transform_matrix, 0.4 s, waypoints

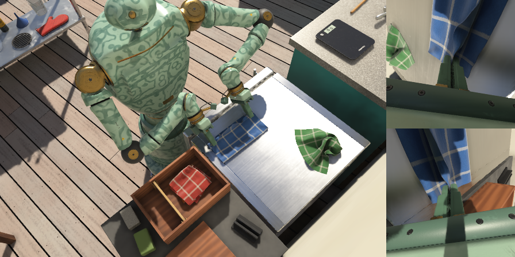R 448 16 36, 70 2 -71, 71 -1 70, 3. L 452 225 34, 67 0 -75, -75 0 -67, 3. Base. Camera 901 -306 1177, -43 23 -87, 62 77 -10
right matrix: -0.008 0.711 0.703 0.448 1.000 -0.007 0.019 0.016 0.019 0.703 -0.711 0.036; gripper: 0.003
left matrix: 0.003 -0.747 0.665 0.452 -1.000 -0.002 0.002 0.225 0.000 -0.665 -0.747 0.034; gripper: 0.003
base: 0.000 0.000 0.000

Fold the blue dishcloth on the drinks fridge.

right matrix: -0.008 0.711 0.703 0.447 1.000 -0.007 0.018 0.016 0.018 0.703 -0.711 0.034; gripper: 0.005
left matrix: 0.002 -0.747 0.665 0.451 -1.000 -0.001 0.002 0.225 -0.001 -0.665 -0.747 0.033
